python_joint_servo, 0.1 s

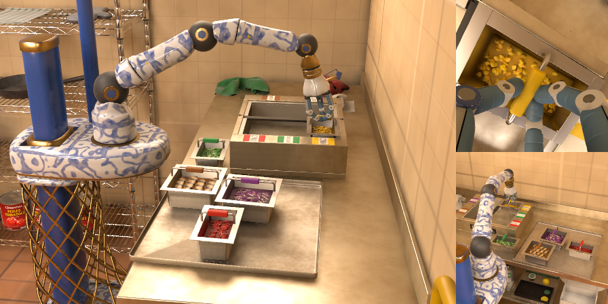R joints -18 56 -22 47 22 64 90, 739 118 154, 27 6 -96, 3 -100 -5, 8, tips 0 -18 146, 6 7 142, -6 7 142. Torso joints 583. Base. Camera 677 -1725 814, -13 91 -40, 99 14 -1
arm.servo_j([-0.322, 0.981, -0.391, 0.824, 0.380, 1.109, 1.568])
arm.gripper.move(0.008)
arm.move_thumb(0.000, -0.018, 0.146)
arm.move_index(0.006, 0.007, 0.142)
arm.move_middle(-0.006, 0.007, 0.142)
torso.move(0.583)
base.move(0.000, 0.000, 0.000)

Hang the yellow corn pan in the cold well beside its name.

arm.servo_j([-0.325, 0.985, -0.388, 0.845, 0.383, 1.083, 1.563])
arm.gripper.move(0.000)
arm.move_thumb(0.000, -0.002, 0.138)
arm.move_index(-0.002, -0.004, 0.135)
arm.move_middle(0.003, -0.003, 0.135)
